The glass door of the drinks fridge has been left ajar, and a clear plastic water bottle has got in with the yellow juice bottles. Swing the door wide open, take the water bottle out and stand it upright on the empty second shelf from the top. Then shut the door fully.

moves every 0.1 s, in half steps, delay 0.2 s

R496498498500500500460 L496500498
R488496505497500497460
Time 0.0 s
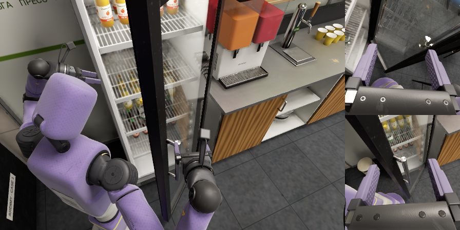C550 R510629336489538592599502510068e491656271 L427630410582548531547474416068e357653405

R474490516493500495460
R457482530488500495460
R439472542485500491460
R423468551488502492464
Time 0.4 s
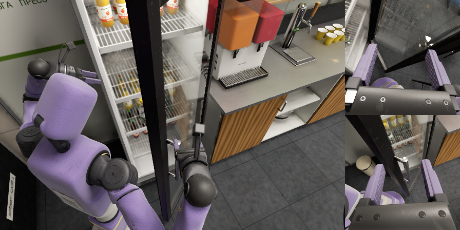C550 R506627340491543590599500510036e493652271 L428630410582548531547474416068e357653405

R412470554493504495500 L496498498
R411472555500506497500
R411474558504508499500
R416476564510510500500
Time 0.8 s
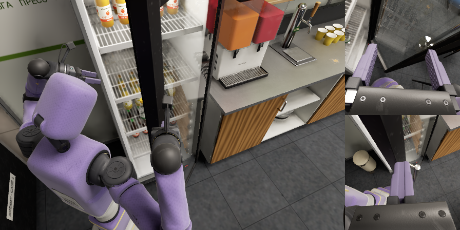C550 R488620352497549587600496506000e498640276 L427630410582548531547474416068e357653405

R423476574513508500500
R440478578513506500500
R461482576513506500500
R483486564511504501500e470438530
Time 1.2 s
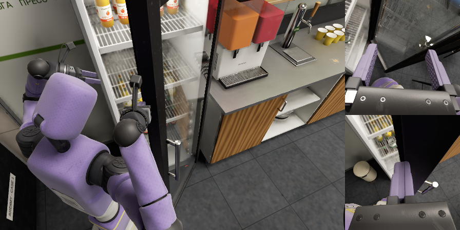C550 R473616368504544590600494498000e490619279 L427630410582548531547474416068e357653405

R497490547508502501500e495464532
R503494526507500499500e505482522
hold
hold
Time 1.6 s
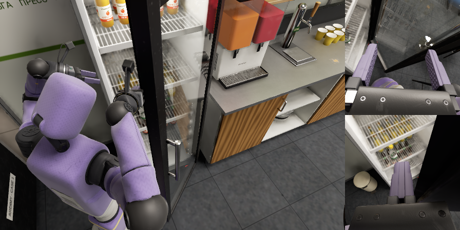C550 R471614380507539592600494495000e486609285 L427630411582548531547474416068e357653405

hold
hold
hold
hold
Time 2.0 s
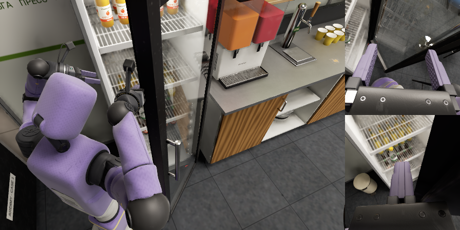C550 R471614380506538592600494495000e486609285 L427630410582548531547474416068e357653405

R499496496
hold
R499498496
hold
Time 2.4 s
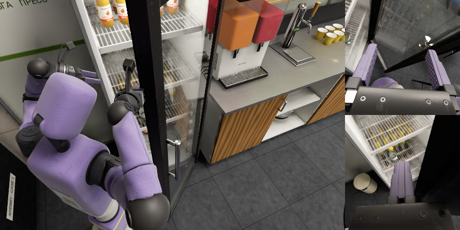C550 R471613380506538592600494495000e486609285 L427630410582548531547474416068e357653405

hold
R508500488501504502500 L510496510504502502500
R519502482500506503500e517518496 L525494524510504502500
R526502478498508501500e527524498 L542492535515506503500
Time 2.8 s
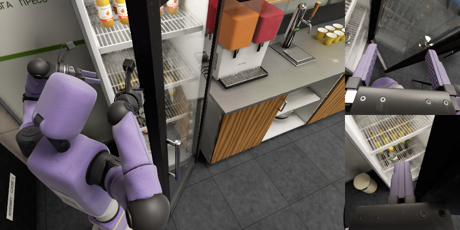C550 R471614379507538592600495494000e486610284 L428630412582548531547475415068e358652406

R532500479500510500500 L558494545521510501500
R541500474501512502500 L576502549526514497500
R550500469500516503500 L589510545531514493500
R562500465498520501500 L594520542532514489500
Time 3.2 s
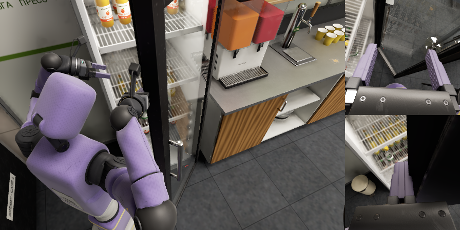C550 R478614375513538592599496487000e491616282 L440630422584544531540488409068e368654409

R573500460500524500500 L591530539533512483500
R588502456501528502500 L587540537532510479500
R600504454501534502500 L584548532529510476500
R609506456498538501500 L578556532527506473500
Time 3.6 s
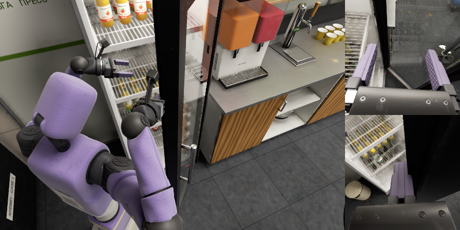C550 R494614367528538588596497471000e494624278 L460636431591527531531506405068e378663409

R613508458498540501500 L572562534525502471500
R616510464500540500500 L563568536521500469500
R614510471500538500500 L553572536520498468500
R599510478500534500500 L536570535516492472500
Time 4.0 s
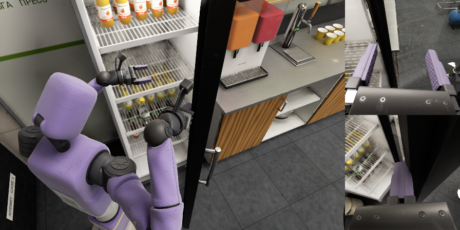C550 R518616359550539577584499446000e493629276 L476649439595502530530517406068e386676405

R583508484500530500500 L524564532511490475500
R578508488500528500500 L511562535509486477500
R589510491500530500500 L494570552507476476500
R603514496502530499500 L485572551507474476500
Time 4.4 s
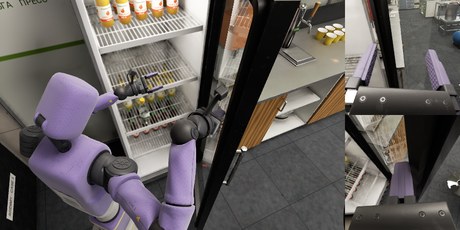C550 R539619356566540564570500428000e495627278 L484664447591481536539519410068e389674405

R608516499502528499500 L478568542503470482500
R607516500500526500500 L467558535500466487500
R600516505500522500500e540496555 L459548529495464491500
R591516510500520497500e536498556 L454536523491464495500
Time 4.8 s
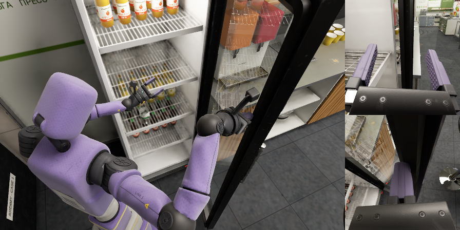C550 R562622356577541549554501416000e502625286 L479679457578468554560514421068e397679401

R578514513500516497500 L449522514487464497500
R567514512502514499500 L447512508489464499500
R560512510502512499500 L447506502487464500500
R554512512500510497500 L449500495486466501500
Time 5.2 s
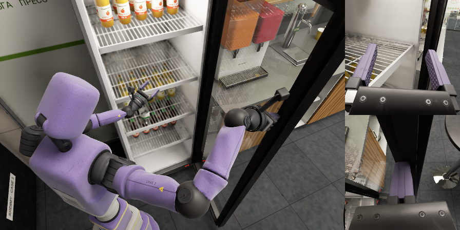C550 R582627359582542539543501410000e509625298 L470685461560471575579507439068e394688395

R547510513500506497500 L451494491484466500500
R541508512502504499500 L454490491484468500500
R533506512502504499500 L460490489486472501500
R526506512500504497500 L467490488487476500500
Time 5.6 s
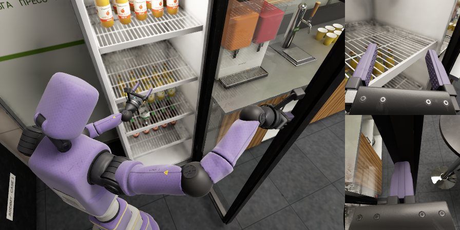C550 R594630361584542534537501407000e512623309 L460684460539481590592502460068e393696387

R518504509 L474490490490482500500
R509500505 L481490492493488501500
R498496501502500499500 L491494495497494500500
R487494497
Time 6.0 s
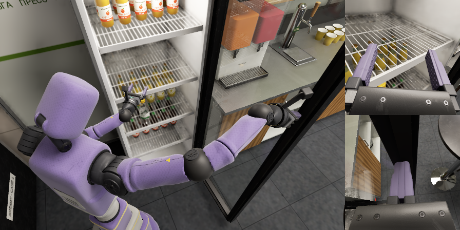C550 R600631364585541533536500407000e513623317 L454683459527490596596500473068e393697385

R478492492
R474490490
R478494492
hold
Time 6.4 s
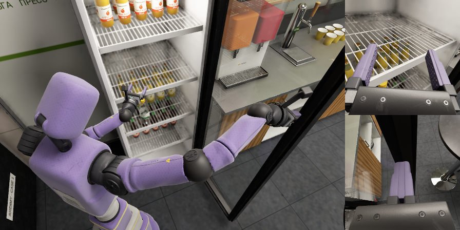C550 R597630363585541533536501407000e512622314 L454683459526490596597500474068e393697385

R493498498
L496498498
hold
hold
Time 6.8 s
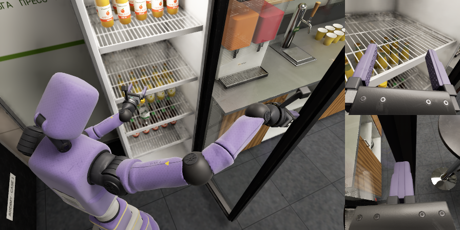C550 R596629363585541533536501407000e512622313 L454683459526490596597500474068e394697385

hold
R492498496 L495496497
R489498496 L493496495
R489498496
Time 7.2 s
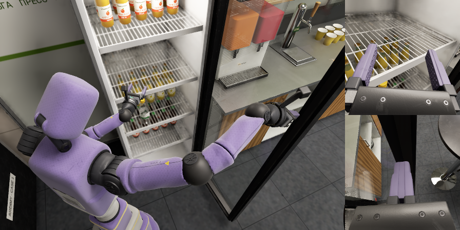C550 R596629363585541533536501407000e512622313 L454683458526490596597500474068e393697385

hold
L496498498
hold
hold
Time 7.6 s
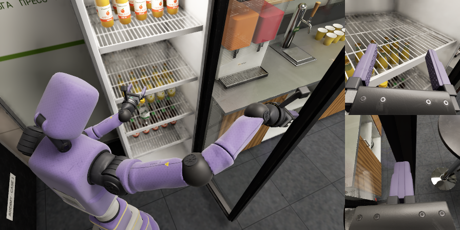C550 R596629362585541533536501407000e512622312 L454683458526490596597500474068e393698385

R492504496 L496504498
R492514496e499510508 L496512498e509514498
R493524498e499520511 L496524498e510526500
R493532498e499530511 L496534498e507534502
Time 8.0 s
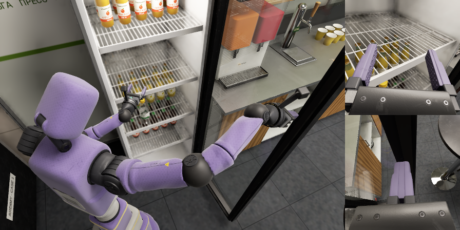C550 R596631362585541533536501407000e511623312 L454684458526490596597500474068e393699384

R493540498e499536508 L496540498e505538503
R493552498e501542504 L496550498e504542502
R495550497e502542506 L496548498e505540503
R495542497e501540507 L496542498e505538503
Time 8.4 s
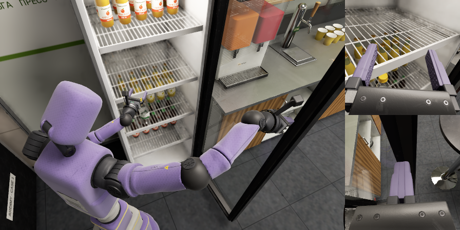C550 R596640363585541533536501407000e511630312 L454694458526490596597500474068e393708384

R492538496e502538509 L496538498e505538503
R493538498e501538507 L496538498e505538503
R493536498e502538509 L496536498e507538505
R493538498e502540509 L497538500e507538505
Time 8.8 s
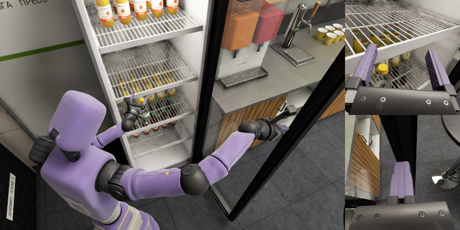C550 R596650363585541533536501407000e511639312 L454703458526490596597500474068e393717384

R495538497e502540509 L497538500e507538505
R495538497e502540509 L497538497e505538503
R493536498e502538509 L497536497e504538505
R493538498e502540509 L496538498e504540505
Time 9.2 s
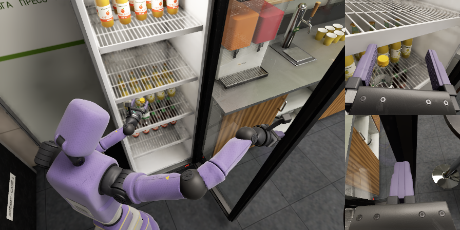C550 R596659363585541533536501407000e511647312 L454712458526490596597500474068e393726384

R493540498e502540509 L496538498e505540503
R495538497e502540509 L496538498e505540503
R495538497e504540507 L496540498e505540503
R495540497e502540506 L496540498e504540505
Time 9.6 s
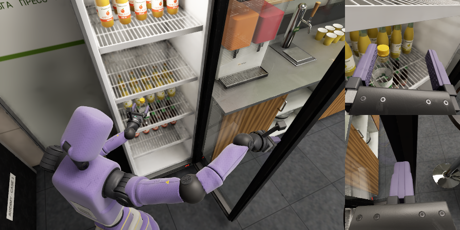C550 R596667363585541533536501407000e511656312 L454721458526490596597500474068e393735385

R495538497e502540509 L497536497e505540506
R493538498e501542507 L499536498e505540506
R493536498e501542507 L497536500e505540506
R495530497e502538509 L496530498e505540506
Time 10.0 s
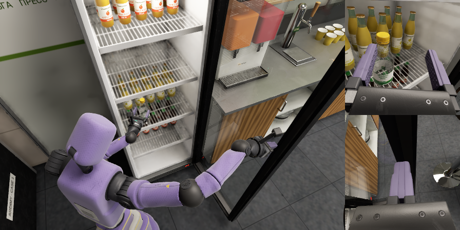C550 R596676363585541533536501407000e511664312 L454730458526490596597500474068e393745385

R493518495e500530510 L496518498e505530506
R493508495 L496506498
R495500497
hold
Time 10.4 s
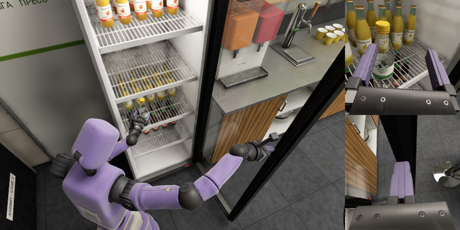C550 R595681362585541533536501407000e510670312 L454734458526490596597500474068e393752386

hold
hold
L493504511500494500500
L489508525497488500500
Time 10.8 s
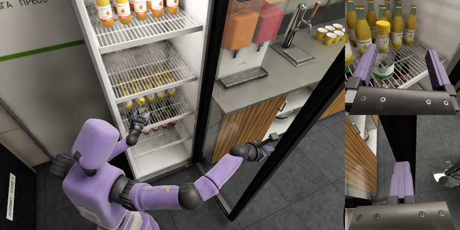C550 R596681362585541533536501407000e510670313 L454734458526490596597500474068e393751386

L483510542497482500500
L478512555496480501500
L479510553496484501500
L483506542497490500500
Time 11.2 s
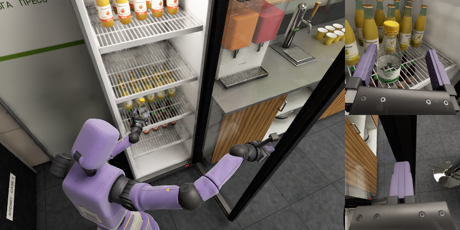C550 R596681362585541533536501407000e510670313 L451737467514492599599500486068e397748389

L488502523
hold
hold
hold
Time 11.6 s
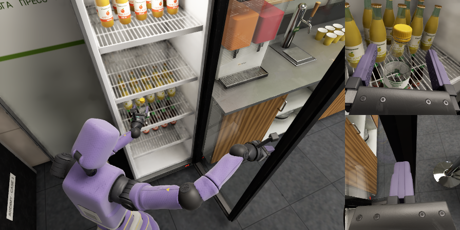C550 R596681363585541533536501407000e510670312 L449738474510493599600500490068e399746392

hold
hold
hold
L499498498
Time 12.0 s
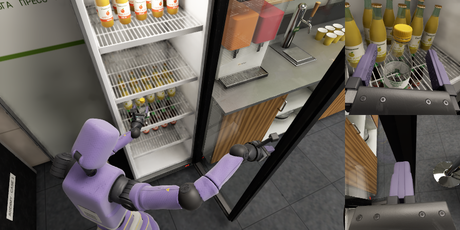C550 R596681362585541533536501407000e510670313 L449738473510493599600500490068e399746392

hold
hold
hold
L497502513
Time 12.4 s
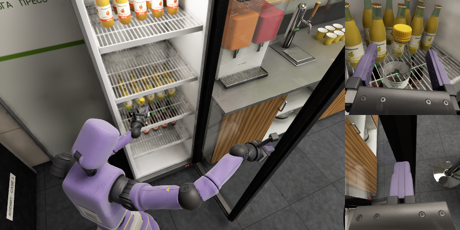C550 R596681362585541533536501407000e510670313 L449738474510493599600500490068e400746392

L497506528500498500500
L499508540
L500508547
L499504543
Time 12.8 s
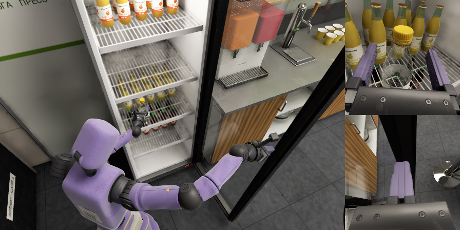C550 R596681363585541533536501407000e510670313 L450739479509493599600500491068e403742395

L500500534497500500460
L498498525497500500460
L496498514500500500460
L495498504500500500460
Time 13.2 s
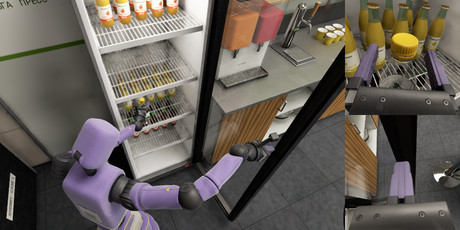C550 R596681363585541533536501407000e510670312 L450740488509494599600500491051e408733400

L496496498499500498464
hold
L493496495500500500500
L494494492
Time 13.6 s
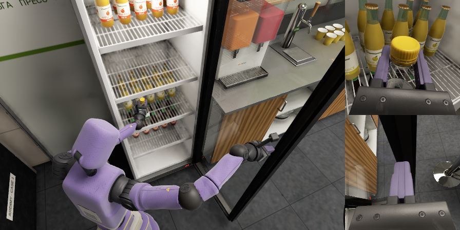C550 R596681363585541533536501407000e510670312 L451740490509494599600500491030e410731400

L495490491
L495488491
L495488491
hold
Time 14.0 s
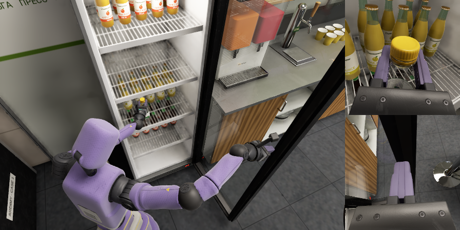C550 R596681363585541533536501407000e510670312 L451739489509494599600500491030e409732400

L495494494
hold
hold
hold
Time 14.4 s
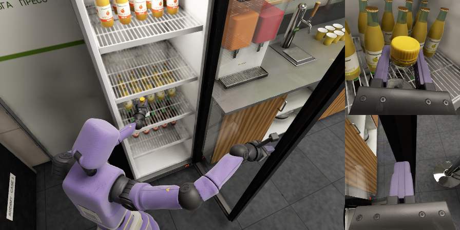C550 R596681363585541533536501407000e510670312 L451739489509494599600500491030e409732400

hold
L495496494
L494494492
hold
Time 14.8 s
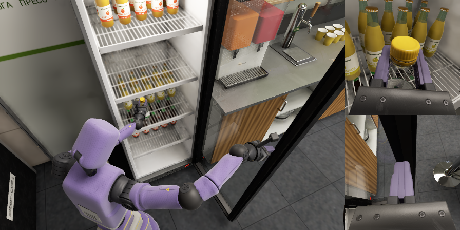C550 R596681363585541533536501407000e510670312 L451739489509494599600500491030e408733400

hold
hold
R493504488498498501500 L501494479
R491510476498494504540 L508490460
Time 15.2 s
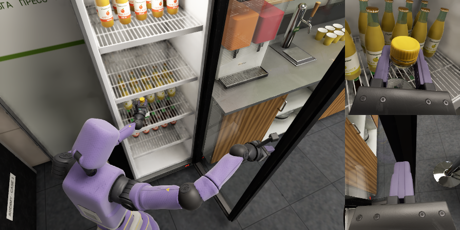C550 R596681363585541533536501407000e510670312 L451738488509494599600500491030e408733400

R490516466501488507540 L514484439
R494526461501482507540 L521476425502502499500
R496536464503478503540 L523456418
R498542473506474498540 L525436420
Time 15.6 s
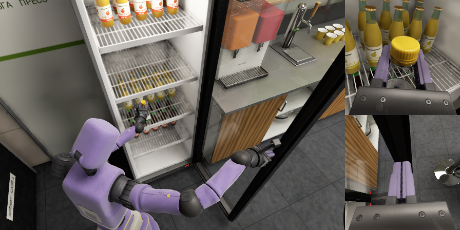C550 R595685356580545540544502410015e511676305 L454735477509494599600500491030e406741394

R501546486509474492539 L523418434500500500500
R505546496511476488500 L519404451
R508542504514482486500 L513394466
R511538507516488482500 L508388478502502499500
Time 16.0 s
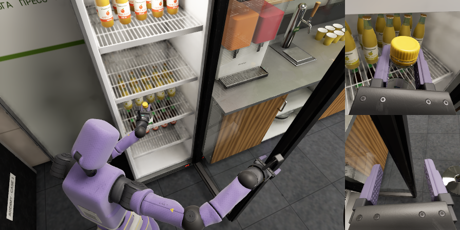C550 R597695353573538558560505420068e513688299 L460719462510494599600500490030e409743390

R511534507518496478500 L504386486
R509534505517504476500 L501386492e530438533
R509536505512512480500 L496388498e523428541
R508540509508518481500 L493388501e516418541
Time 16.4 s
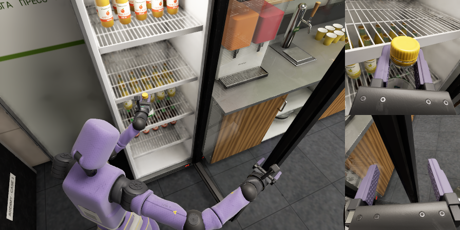C550 R600704355575518564564505424068e514695299 L462695459511494599599500489030e416733395

R505546519503520485500 L488388505502498499500e514412535
R503550526500522490500 L485390507502496499500e513410525
R506554529497520497500 L482400512500494500500e505406522
R510548531497514500500 L478410521500494500500
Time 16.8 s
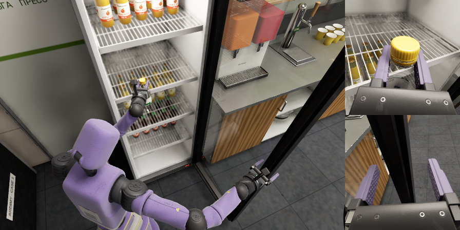C550 R602714360585507553553501415068e516699303 L460671461509494599600500491030e419714403

R515536531498508501500 L471432537502494499500
R523522528498504501500 L467456551502494499500
R525508521 L463480565502492499500
R523500515500500500460 L462498570500494500500
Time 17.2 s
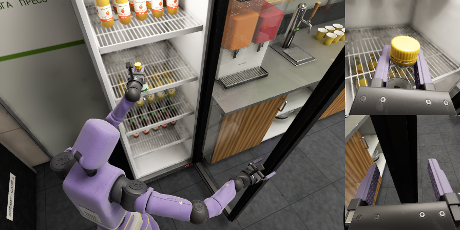C550 R607722367588508547547500412068e519706313 L456656469504494600600500496030e418699405

R516494510500500500460 L464506566501496502500
R508498504500500500460 L469510557
R500498500500500500460 L474514544
R493502498501500502490 L480518532
